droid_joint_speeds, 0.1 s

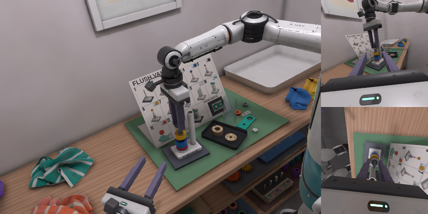R joints 99 7 -101 66 -77 85 -1, 533 -19 164, 0 0 -100, 85 -52 -1, 34. L joints 55 59 -79 74 -2 68 -116, 503 191 176, 15 -99 0, -99 -15 0, 60. Torso joints 354. Base. Camera 162 523 682, 53 -65 -55, -83 -54 -15

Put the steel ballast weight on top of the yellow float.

[-0.11, -0.02, -0.06, 0.00, -0.07, -0.11, 0.01, 0.76, 0.00, 0.00, 0.00, 0.00, 0.00, 0.00, 0.00, 0.53, 0.000, 0.000, 0.000, 0.00]
